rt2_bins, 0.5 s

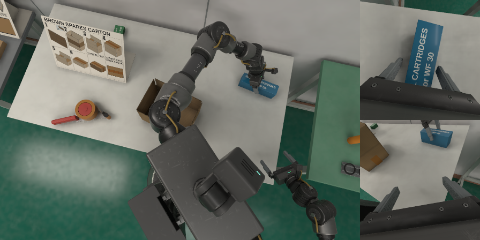R 424 -104 154, 15 77 -62, 98 -19 0, 110. L 635 243 54, 24 -35 -91, -82 -57 0, 86. Base. Camera 19 79 1271, 11 18 -98, 85 -53 0

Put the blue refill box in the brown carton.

0 128 128 128 128 128 128 0 131 125 117 128 129 127 151 128 128 128
